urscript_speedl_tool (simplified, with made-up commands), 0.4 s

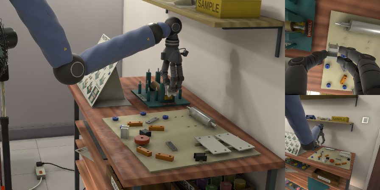R 142 572 1945, 1 100 -2, 47 -2 -88, 22, tips 0 -24 177, 15 22 178, -15 20 178. Base. Camera 1464, 1 30 95, 100 -4 0

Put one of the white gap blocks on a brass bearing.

speedl(in_tool([0.109, -0.182, -0.041, 0.00, 0.00, 0.12]), a=5)
rq_move(242)
set_thumb([0.000, 0.000, 0.000])
set_index([0.000, 0.000, 0.000])
set_middle([0.000, 0.000, 0.000])
set_base([0.000, 0.000, 0.000])
